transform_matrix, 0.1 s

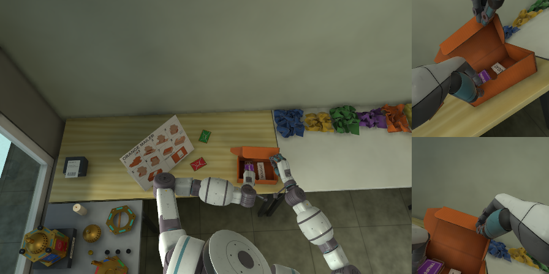R 747 -81 1008, 59 51 -62, 64 16 75, 0, tips 21 54 153, 30 67 154, 6 63 154. L 639 21 867, 21 5 -98, -95 -20 -22, 0, tips 21 -56 151, 30 -73 154, 5 -73 153. Base. Camera -18 67 2578, 45 15 -88, 29 -96 -1
right matrix: -0.485 0.642 0.594 0.747 0.843 0.163 0.512 -0.081 0.232 0.749 -0.620 1.008; gripper: 0.000; thumb: 0.021 0.054 0.153; index: 0.030 0.067 0.154; middle: 0.006 0.063 0.154
left matrix: 0.206 -0.955 0.214 0.639 -0.979 -0.200 0.049 0.021 -0.004 -0.219 -0.976 0.867; gripper: 0.000; thumb: 0.021 -0.056 0.151; index: 0.030 -0.073 0.154; middle: 0.005 -0.073 0.153
base: 0.000 0.000 0.000

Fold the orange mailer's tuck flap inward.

right matrix: -0.466 0.698 0.543 0.736 0.848 0.176 0.500 -0.089 0.254 0.694 -0.674 1.025; thumb: 0.022 0.055 0.152; index: 0.030 0.066 0.153; middle: 0.007 0.063 0.154
left matrix: 0.205 -0.957 0.205 0.639 -0.979 -0.198 0.052 0.021 -0.009 -0.211 -0.977 0.863; thumb: 0.022 -0.062 0.149; index: 0.030 -0.068 0.152; middle: 0.005 -0.071 0.152
